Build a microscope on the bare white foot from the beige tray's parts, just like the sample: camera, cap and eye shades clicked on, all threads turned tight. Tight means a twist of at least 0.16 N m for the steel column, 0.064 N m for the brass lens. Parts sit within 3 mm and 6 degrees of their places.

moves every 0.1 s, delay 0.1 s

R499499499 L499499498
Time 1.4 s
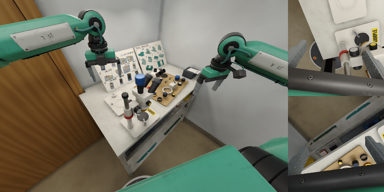C543 R577580343499600500405499468110e650549291 L456566351500600500595500531110e387524289

R499491498
R499479498e497494505
R500471499e496493507
R499471499
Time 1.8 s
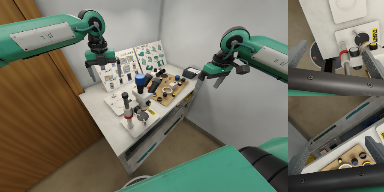C543 R577574343499600500405499468110e650547292 L456565351500600499595500531110e387524289

R499478499
R499489498
hold
L500499499
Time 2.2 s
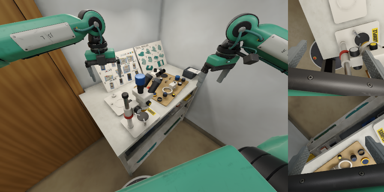C543 R577567343499600500405499468110e649544294 L456566351500600499595500531110e387524289

hold
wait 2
R499498498
R499498497
R499498498
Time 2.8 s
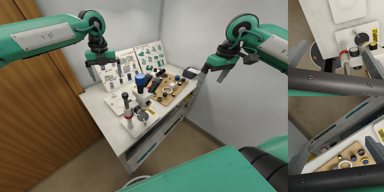C543 R577567343499600500405499468110e649544294 L456565351500600499595500531110e387524289

hold
hold
R499498498
R499495498e499495501 L499495498e501497501
R499488498e499488501 L499488498e501490501
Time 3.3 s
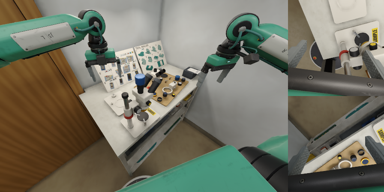C543 R576567342499600500405499468110e649544294 L456565351500600499595500531110e387524289

R499481498e499481501 L499481499e501483501
R499475498e499477502 L499475499e502479501
R500474499e499477502 L500474498e502479501
R500476499e499478501 L500477498e502480501
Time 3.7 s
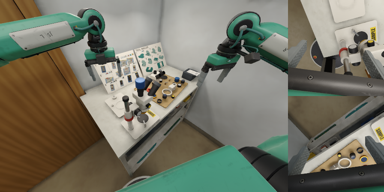C543 R576566342499600500405499468110e649544294 L456564351500600499595500531110e387524289

R499480499e499479501 L499481499e501482501
R499481499e499480501 L499481499e501483502
R499480499e500479501 L499480499e501482502
R499478498e500479501 L499479498e501480501
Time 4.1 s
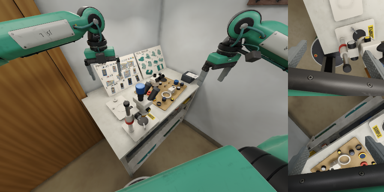C543 R576565342500600500405499468110e648543294 L456564351500600499595500531110e387523289

R499479498e500479501 L499479498e501480501
R499478498e499478501 L499478498e501480501
R499479498e499479501 L500479498e501481501
R500480499e500479501 L500480499e501481502
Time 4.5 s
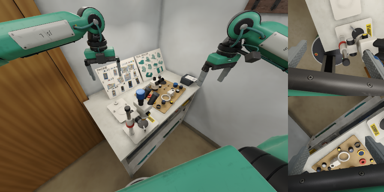C543 R576565342499600500405499468110e648544294 L456564351500600499595500531110e387523289

R500485499e501481500 L499486499e500484502
L499493498e500491502
R499497498 L499498498
R499499498
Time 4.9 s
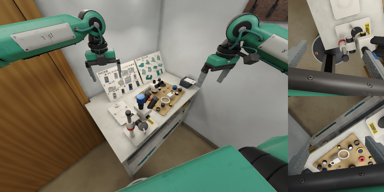C543 R576567343499600500405499468110e649545294 L456566351500600499595500531110e387524289

hold
hold
hold
B501496502
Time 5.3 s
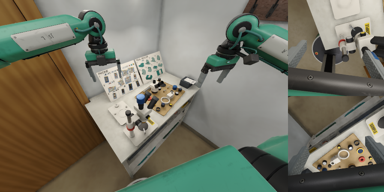C543 R576567342499600500405499468110e649545293 L456566351500600499595500531110e387524289

B502489507
B503479514
B505470521
B507462526
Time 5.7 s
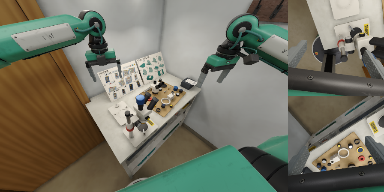C543 R577567343500600500405500468110e649545292 L456566351501600500595500531110e387524290

B509454531
B510447536
B511442540
B512438542
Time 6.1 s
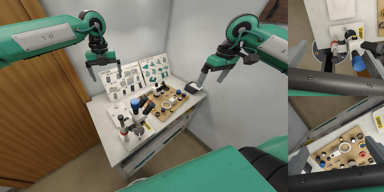C543 R577567343500600500405500468110e648545290 L456566351500600499595500531110e386524290

B513436543
B514434545
B513435544
B513436543
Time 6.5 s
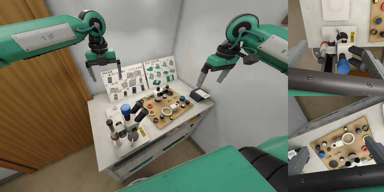C543 R576567343499600500405499468110e647545290 L456566351500600499595500531110e385524290

B512438542
B511442539
B510448535
B509455531
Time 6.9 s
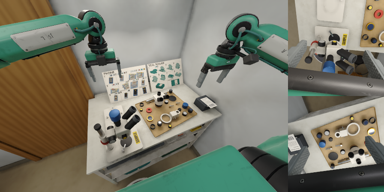C543 R576567342499600500405499468110e648544294 L456566351500600499595500531110e386524289

B507463526
B505470520
B503480514
B502489508
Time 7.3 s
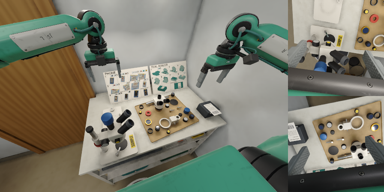C543 R576567342500600500405499468110e647544292 L455566350500600499595500531110e385524288

hold
hold
hold
hold
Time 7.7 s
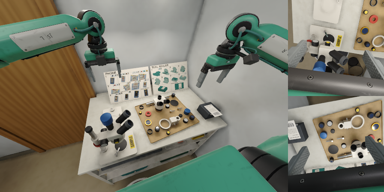C543 R576567342500600500405500468110e649544294 L456566350500600499595500531110e387524289

hold
R500510508500501500484 L491504496501499495500
R498522517 L479509493502498490500
R495531525500502500500 L468513490503497486500
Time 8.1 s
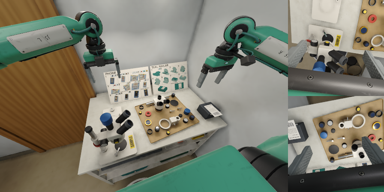C543 R576571345499600499405499469094e648545294 L453567350505600500595496532110e384525288

R495535529501503500500 L465515489504496485500
R497538530501503499500 L465516489504496484500
R499539531501502500500 L466515489504496483500
R499539531501502500500e490501518 L466515488503497483500e464529462
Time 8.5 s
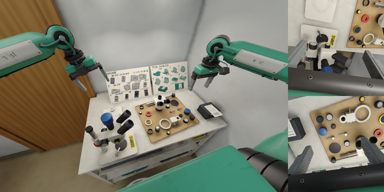C543 R575586358500600499404500473094e647544298 L440574346527596507589472536110e367537275

R499539531501503500500e488503521 L465515488503497484500
R498539531501503500500 L465515489503496484500
R497538532501503500500 L464515489503496483500
R497539532 L464514489503497483500
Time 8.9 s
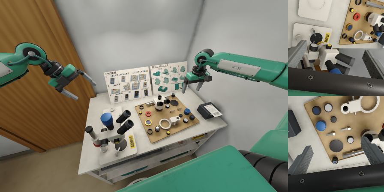C543 R574603372500600499403500476094e642545306 L425580341549586514578450539110e352549258

R498538531501502500500e482505525 L465514489502497483500
R498539531501503500500e481509526 L465514489502497483500
R498538532501503500500e478506527 L465513489502497483500
R498539532501503500500 L464513488502498483500
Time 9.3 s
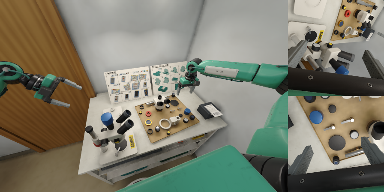C543 R573620385500600499402500480094e635546316 L410587337568571520561431540110e345561240

R498539532501503500500 L465514488502498484500
R498538531500503500500 L470511490502498486500
R498538531501503500500 L476509492501498488500e498506485
R498538530 L486504496e500504495
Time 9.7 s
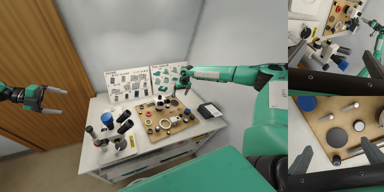C543 R573637400500600499401500484094e625550327 L396592333581553524542418539110e343568227

R499537526501502501500 L496500498500500498500e500501500
R500536516 Le501502503
R500531507
R499516502
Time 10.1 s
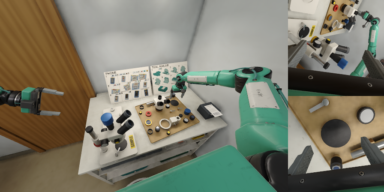C543 R572654408500600499401500487094e615558335 L394593332583549524538416539110e342570225

R500505499 L500500498
hold
hold
hold
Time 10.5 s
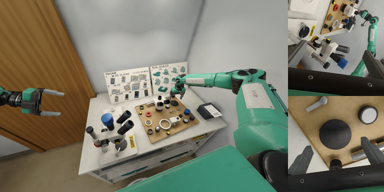C543 R572657409500600500401500487094e613560336 L394594332583550524538416539110e343570225

hold
R501499499 L501499498
hold
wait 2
R501509500
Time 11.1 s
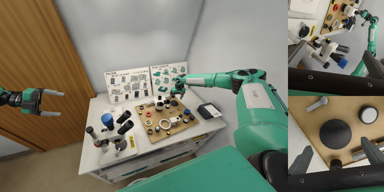C543 R572657409500600500401500487094e613560336 L394594332583550524539416539110e342570225

R501519500
R501524499500500499500 L501499499
R501523499
R501519499
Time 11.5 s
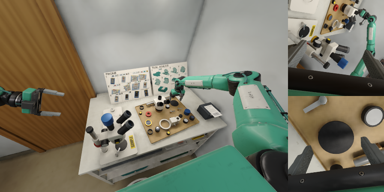C543 R572664409500600500401500487094e611564337 L394594332583550524539416539110e342570225

R501513498
R500507498
hold
hold
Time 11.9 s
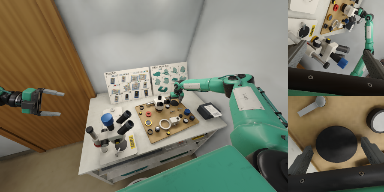C543 R572671409500600500401500487094e609567338 L394594332583550524539416539110e342570225

R500498500500500500472
hold
hold
hold
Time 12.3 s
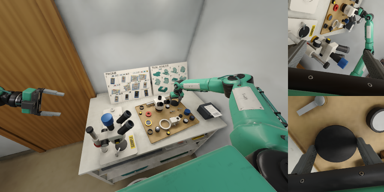C543 R572670410500600500401500487078e609567338 L394594332583550524538416539110e343570225

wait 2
R500485499
R497470499
R487460500500501500500
R477457500e495479504
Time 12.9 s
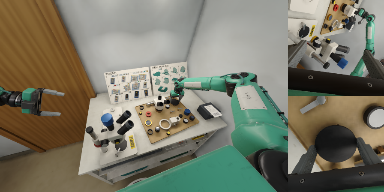C543 R572665409500600500401500487078e611564337 L394594332583550524538416539110e342570225

R469456501e489478506
R466457501500501500500e487481507
R465457501e485481507
R465456501
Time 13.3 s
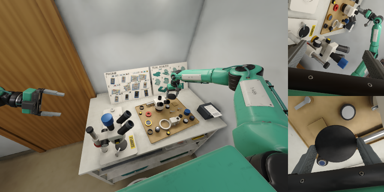C543 R558645410501600500401501488078e607553339 L394594332583550524538416539110e343570225

R465457500
R463459499500501501500
R460461498
R458466496500501500500
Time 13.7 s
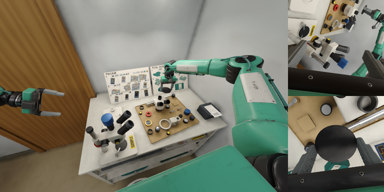C543 R545629410500600500401500489078e602547341 L394594332583550524538416539110e343570225

R454471492e470485510
R451477489500501500500
R450484486
R449491483
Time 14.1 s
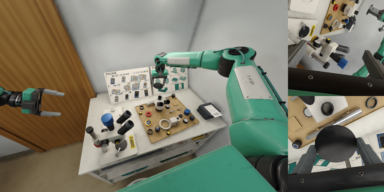C543 R525616407501600500400501490078e592541344 L394594332583550524538416539110e343570225

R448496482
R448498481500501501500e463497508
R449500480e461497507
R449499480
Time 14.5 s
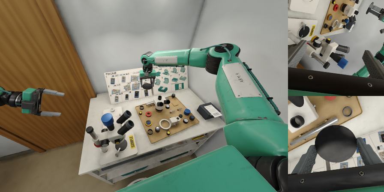C543 R503614400501600500400500491078e578539348 L394594332583550524538416539110e343570225

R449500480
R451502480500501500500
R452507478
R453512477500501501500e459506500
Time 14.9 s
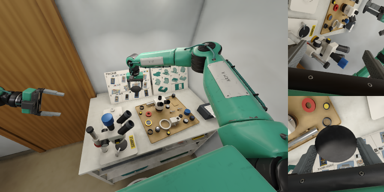C543 R481615391501600500400501492078e562539349 L394594332583550524538416539110e343570225

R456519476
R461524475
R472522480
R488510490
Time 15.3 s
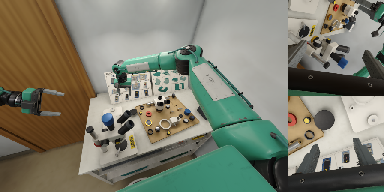C543 R462623381501600500400501493066e546542349 L394594332583550524538416539110e343570225

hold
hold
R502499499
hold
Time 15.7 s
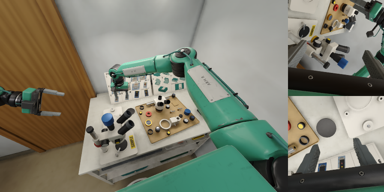C543 R459626379500600500400500493066e543544349 L395594332583550524538416539110e343570225

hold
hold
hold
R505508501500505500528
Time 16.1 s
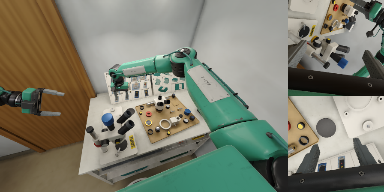C543 R459626379500600500400500493066e543544349 L394594332583550524538416539110e343570225

R509517503500510500500
R512524505500514500500
R514528505501516500500
R514529505501516500500
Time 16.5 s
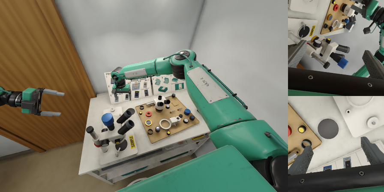C543 R461632380500600499400500506094e544547349 L394594332583550524538416539110e343570225

R514529505500516501500
R514531505500516501500
R513532505500515500500
R508532503500510500500e493519500
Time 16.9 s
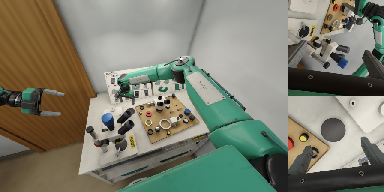C543 R467645383500600500405500530094e547554350 L394594332583550524538416539110e343570225

R504528500
R501516499
hold
hold
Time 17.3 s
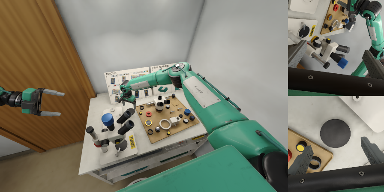C543 R469657384500600499408500538094e545560350 L394594332583550524538416539110e343570225

R502498499
R502501499
R502510499
R502521500
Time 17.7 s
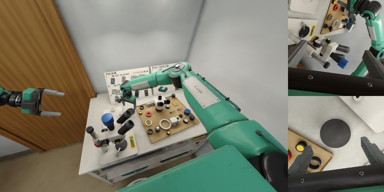C543 R469657384500600500408500538094e545560350 L394594332583550524538416539110e343570225

R503528500
R503529499501501500500
R503524499
R501516499
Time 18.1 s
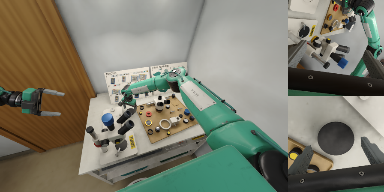C543 R469668384500600500408500539094e544568350 L394594332583550524538416539110e343570225

R501508499
R501502499
hold
R502499499500500500472
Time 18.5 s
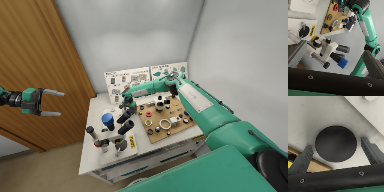C543 R469673384500600501408500539094e542571349 L394594332583550524538416539110e343570225

hold
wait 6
R502499499
hold
hold
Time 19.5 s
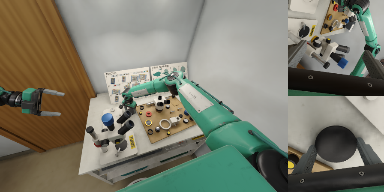C543 R470673384500600500408500539078e543571349 L394594332583550524538416539110e343570225

hold
R501486499
R498474497500501500500
R487472489500504500500
R475478478500508500500e481488498
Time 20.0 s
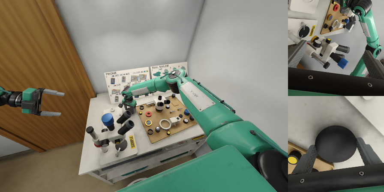C543 R469668384500600501408500539078e544567350 L394594332583550524538416539110e343570225

R465483473500510500500e472491495
R462487470500511500500e470494493
R462489469500512501500e468495492
R464491469500512501500
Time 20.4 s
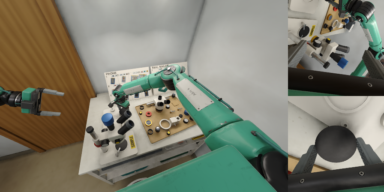C543 R456661373500600501414500552078e535562348 L394594332583549524538416539110e343570225

R464492471500512501500
R467497473500510500500
R479509482500506500500
R491518492500503501500
